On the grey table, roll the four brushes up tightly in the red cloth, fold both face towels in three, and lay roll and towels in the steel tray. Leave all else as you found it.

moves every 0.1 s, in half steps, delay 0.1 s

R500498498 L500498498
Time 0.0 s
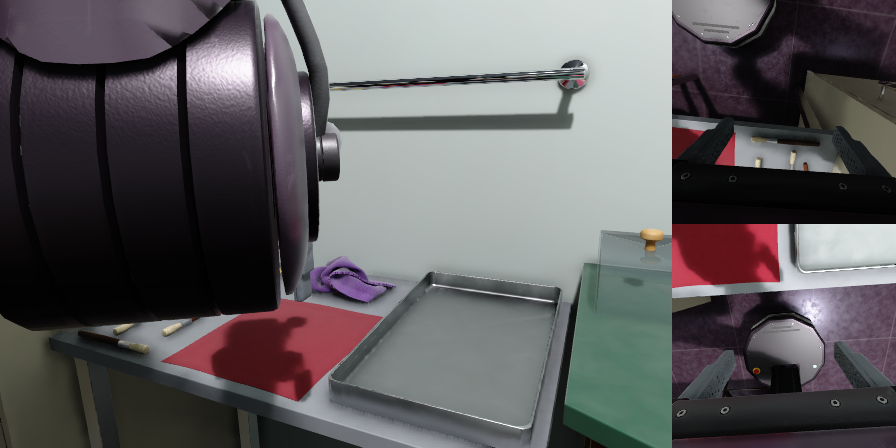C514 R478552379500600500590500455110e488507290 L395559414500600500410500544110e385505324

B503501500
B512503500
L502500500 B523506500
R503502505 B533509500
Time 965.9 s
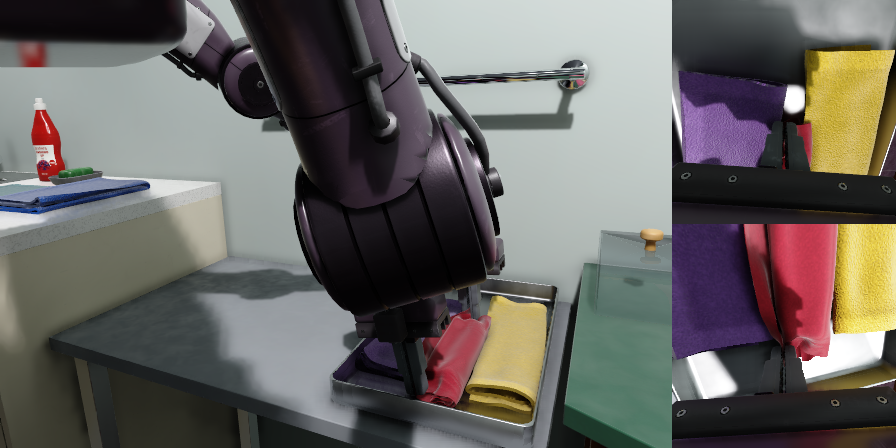C514 R524595395519598491586479453003e508517316 L554593443510599497587490451003e474494421

R504482496500500503500 L496486498500500497500
R506480495501500504500 L496482496499500496500
R506480495 L494482497497500497500
R507480493500502503500 L496480498497500497500
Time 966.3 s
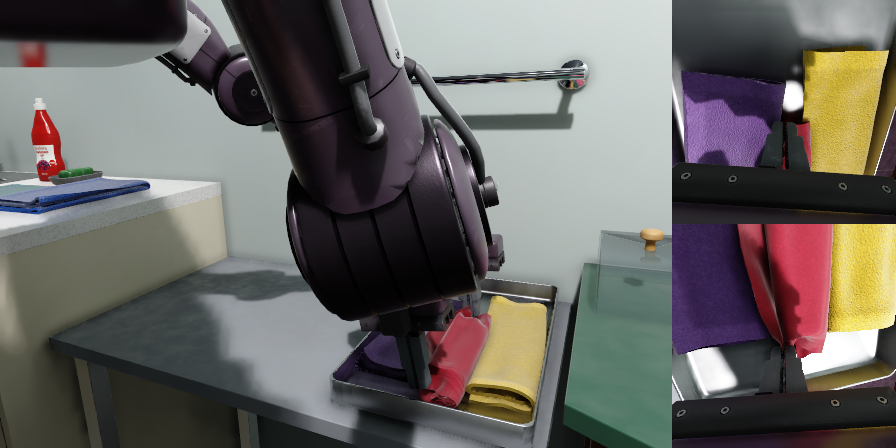C514 R525593395517598492586481453003e507518315 L554591442512599497586488451003e471497422

R506478495501502504500 L497480497
R506478495 L499480499500500497500
R506478495501500501500 L499480499
R506478495 L497480497499500499500
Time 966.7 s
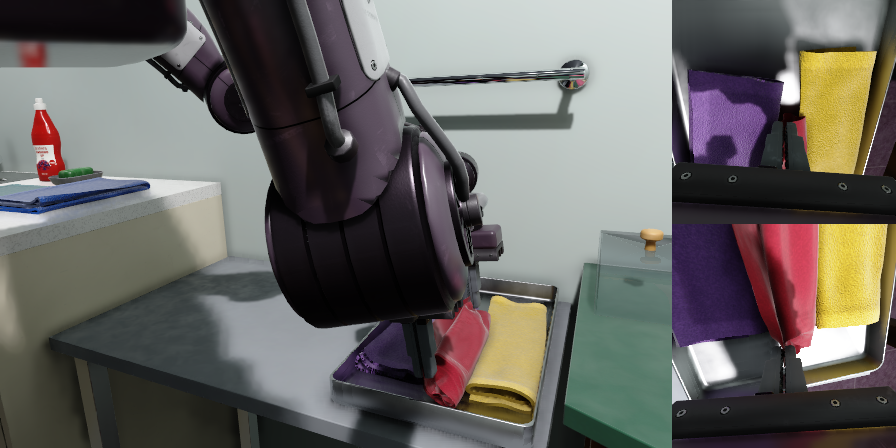C514 R527588394515599492586483452003e504519314 L554587443513599496586486451003e468499423

R506476495501500501500 L500478497497500497500
R507476493 L500478497
R507476493501500501500 L502478496499500499500
R507476493500500503500 L502476496499500499500
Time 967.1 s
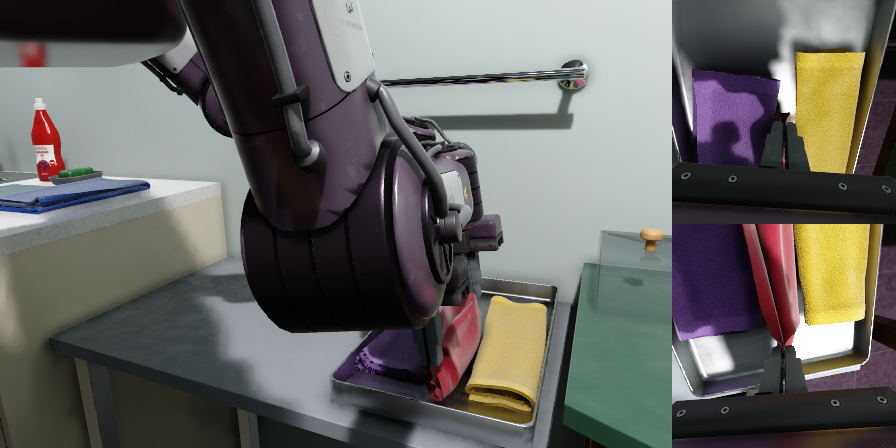C514 R529583393514599493587484452003e501520313 L555583443515599495586484451003e467501424

R506478495 L502476496500500497500
R503486494 L500484497
hold
hold
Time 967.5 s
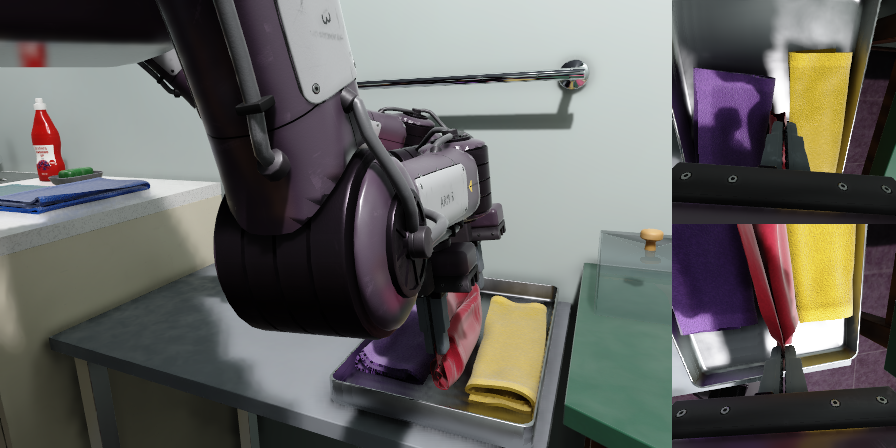C514 R530579392512599493587486452003e498520314 L555579442516598494586483451003e466501424

hold
hold
R499498499503500500500
L500498497
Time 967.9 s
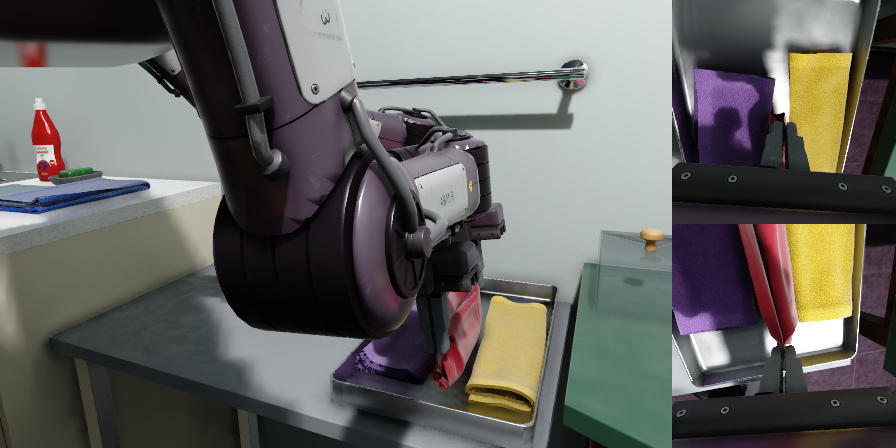C514 R530579392513599493587486452003e498520314 L556579442516598494586483452003e466501424

R499498499500500500500 L500500497
hold
hold
hold
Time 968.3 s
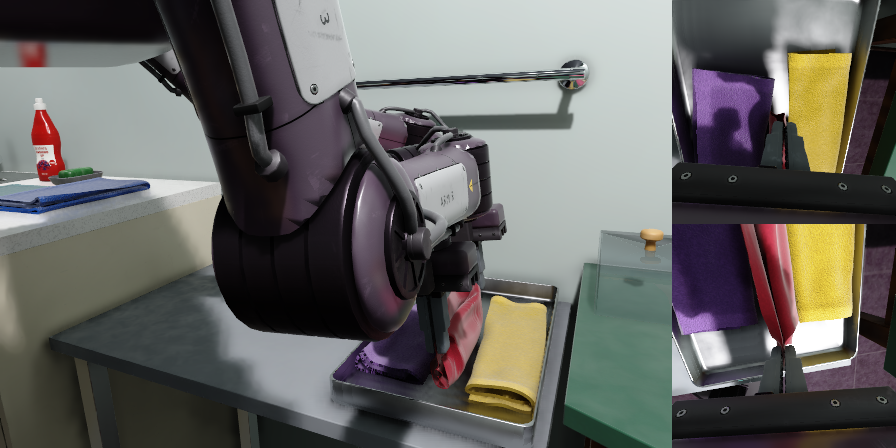C514 R530579392512599493587486452003e498520314 L556580442516599494586483452003e466501424

hold
R513496491 L510492493496500496500
R528492483 L523488487495500491500
R532492479 L529488484495500488500
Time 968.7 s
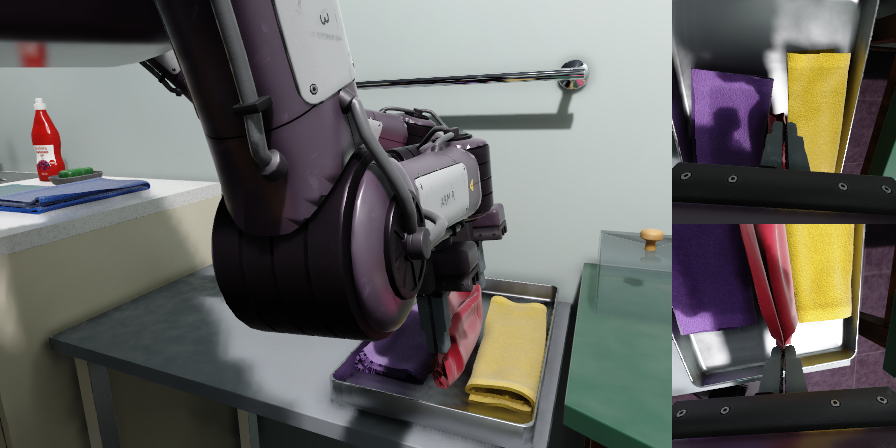C514 R530579392512599493587486452003e499520314 L556579442517598494586483452003e467501424

R529494482500498500500e511498503 L525492486495500488500
R526496484e513496505 L522494488495500491500
R523498487e513496502 L517496489497500494500
R520500487e513498499 L515498489499500496500
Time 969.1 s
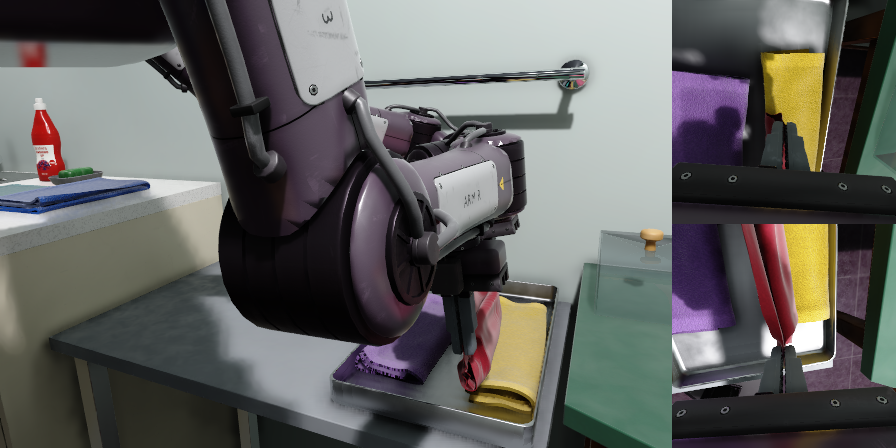C514 R537578388512599494587486453003e500520313 L562578439524596490584474453003e469499423

R519500488e513498499 L513498488499500496500
R513500491e511498501 L512498489499500496500
R510500493 L507500493499500496500
R504504496 L502502496499500496500
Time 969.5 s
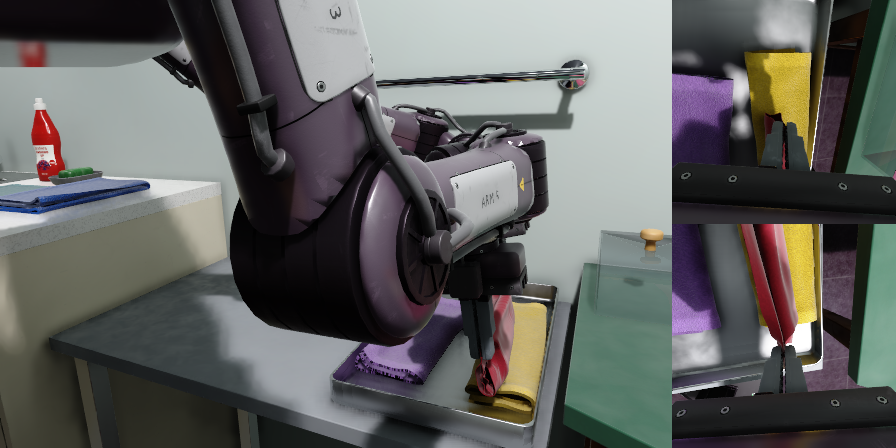C514 R542578385512599493587486453003e501520313 L566578437527596488583471453003e471497422

R500506497 L499506499
R499508499 L496510498499500499500
R499510499 L496510498
R499510499 L497508497499500499500
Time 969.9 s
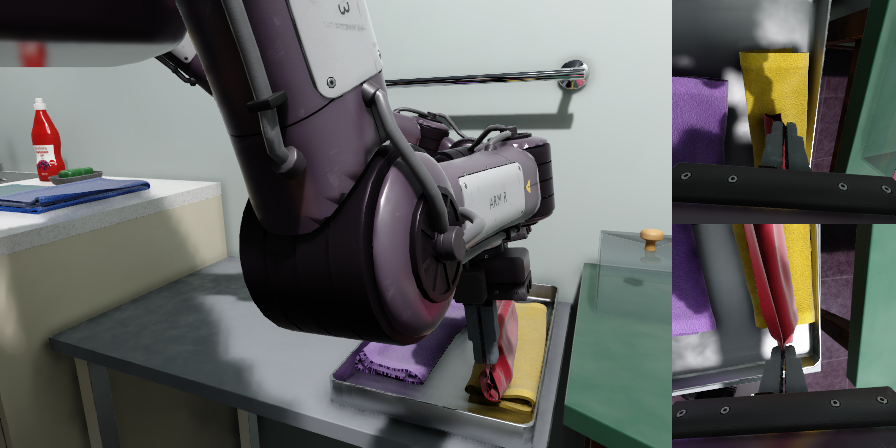C514 R543580385512599494587486453003e503520312 L567580437529595487582468453003e472496422

R499508499 L497506497
R496504501499500496500 L493504501500500497500
R490502504498500491500 L489500502499500496500
R484500506496500490500 L483498505497500494500
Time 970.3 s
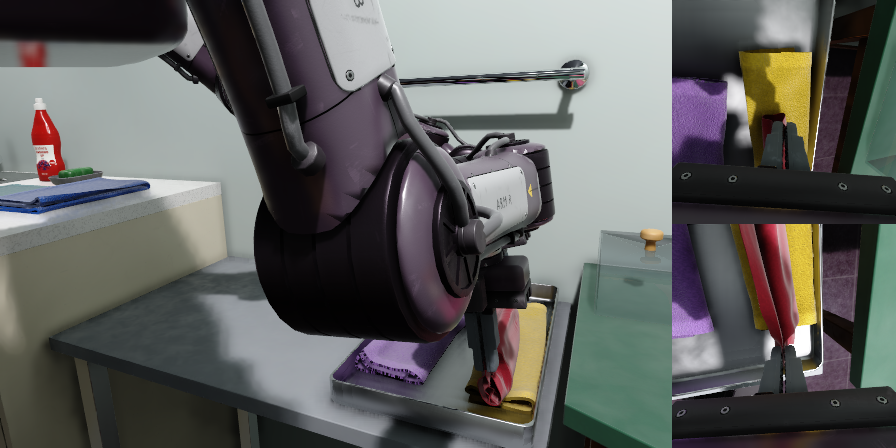C514 R543582385514599493587485453003e504519311 L567582437530594487582467453003e472496422

R478500509496500490500 L477498507497500494500
R477500510495500491500 L477500507
R480502508495500491500 L477502507497500497500
R483502508496500490500 L481502506496500496500
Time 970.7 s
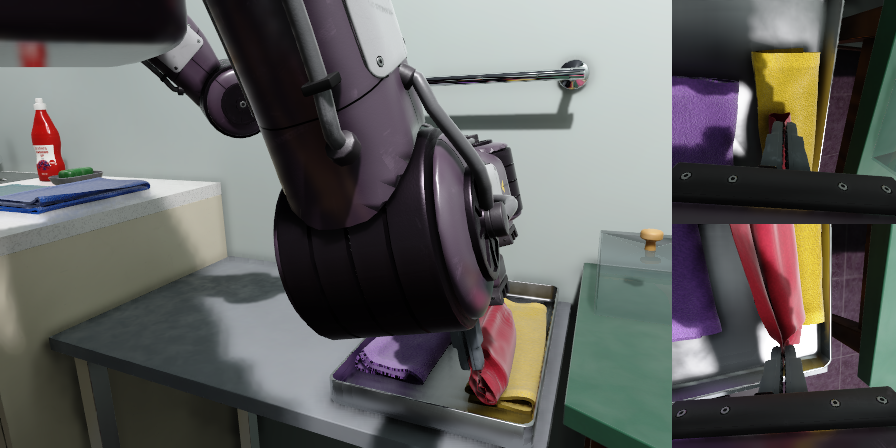C514 R540582387520597490586478454003e507519311 L564582438533593485581464454003e467501423

R484504506496500490500 L481502506497500494500
R483506505495500491500 L483504505497500494500
R484508504495500491500 L483506505497500494500
R486508505496500490500 L486508505497500494500
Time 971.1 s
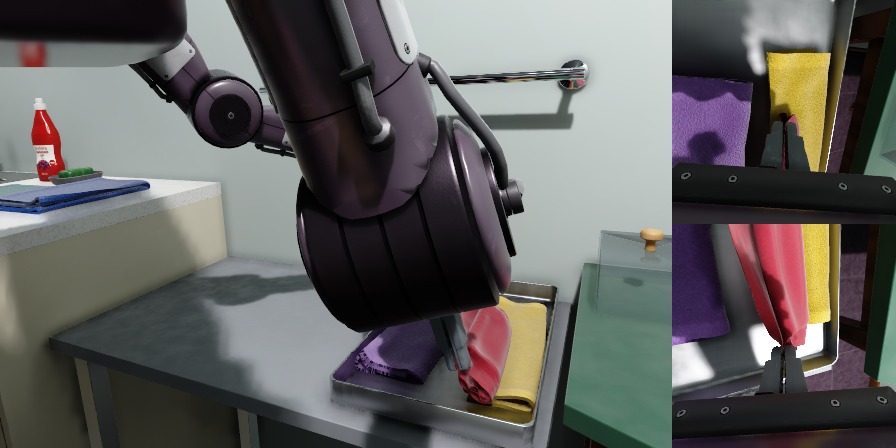C514 R536584389528595486584469455003e509518312 L560584440537591483579460455003e462504424

R488508505496500490500 L486508505497500494500
R487508504496500493500 L487508504497500494500
R487508504497500494500 L489508502
R489510502497500494500 L489508502500500497500
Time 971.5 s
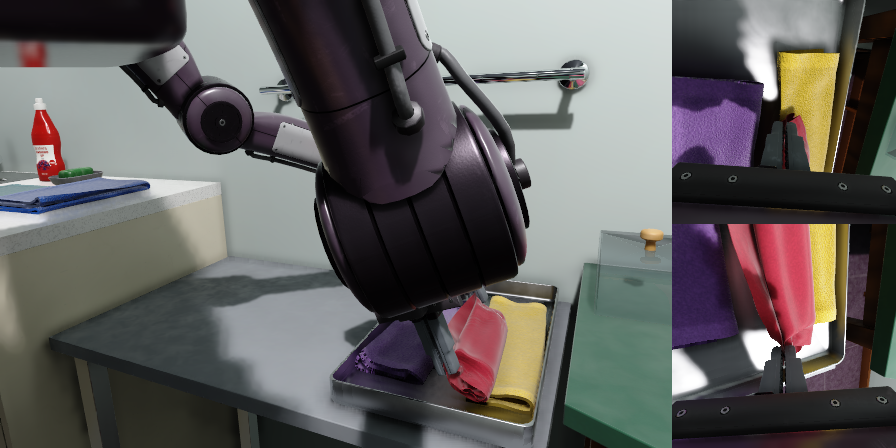C514 R533586390534592483581462456003e511517315 L557586442541589481578455455003e459506425

R490512504496500493500 L489510502499500499500
R491512502496500493500 L491510502497500497500
R491510502499500493500 L493510501
R494506500499500496500
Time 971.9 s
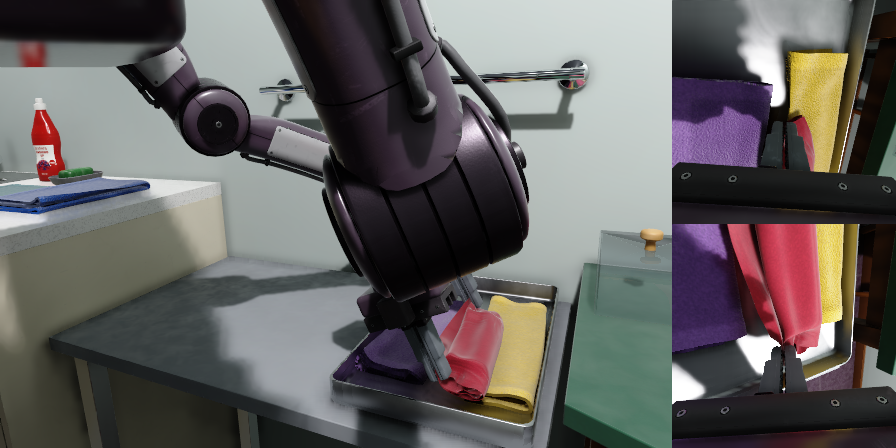C514 R531588391538590481579457457003e512515318 L556588443542589480577454456003e458506425

hold
hold
hold
R499504499501500501500 L496502498
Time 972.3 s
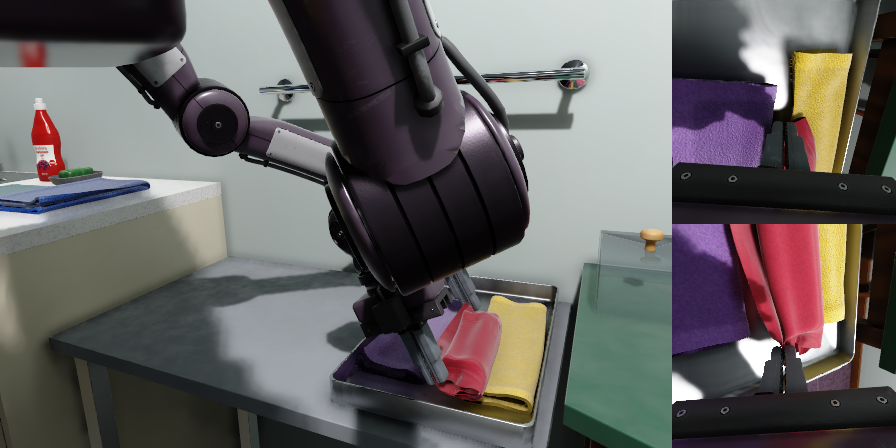C514 R530589391541589480578455457003e512515319 L555589443542588480577453456003e457506425

R499508499 L494506500503500503500
R497508497501500501500 L494508500
R496508498503500503500 L497506497503498503500
R496508498 L499506499504498504500
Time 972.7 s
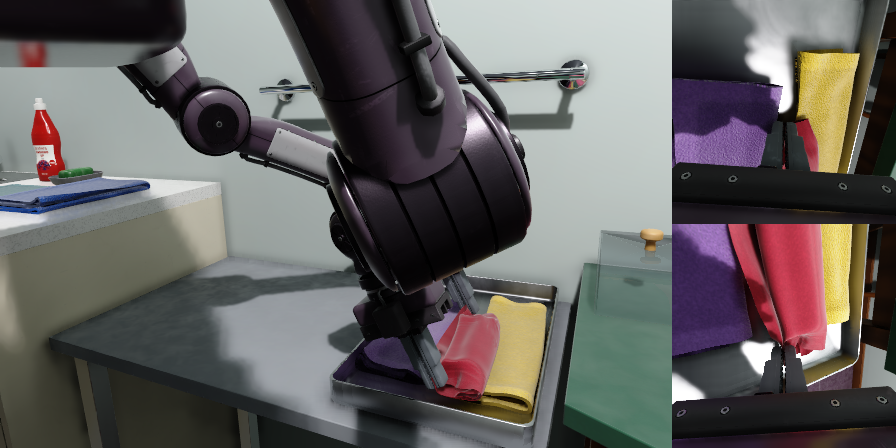C514 R530591391539590481579456457003e513515319 L554591443541589481577455456003e458506425

R499508499503500503500 L499506499504500504500
R499506499503500506500 L499506499504500504500
R499506499503500506500 L497506497503500506500
R499508499503500506500 L497504497504500507500
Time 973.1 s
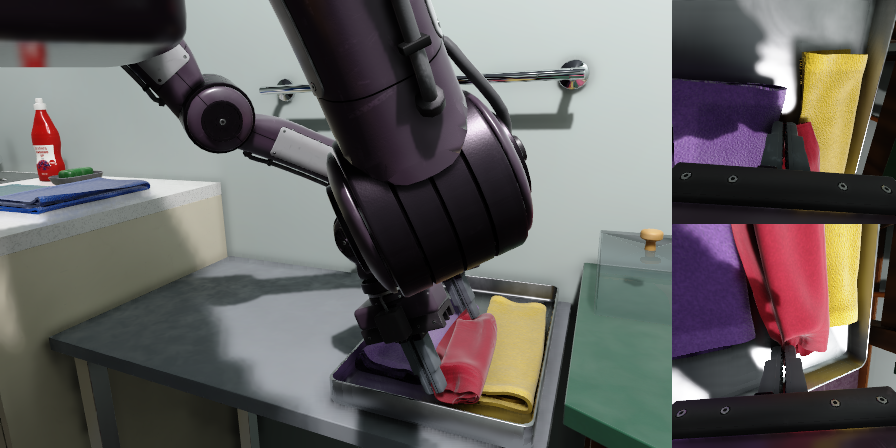C514 R530593391536591482580460456003e513515318 L555593443538591484579459455003e459505425

R499508499504500507500 L497504497504500507500
R499506499504500507500 L497506497504500507500
R499506499504500507500 L497506497503500506500
L496504498503500503500
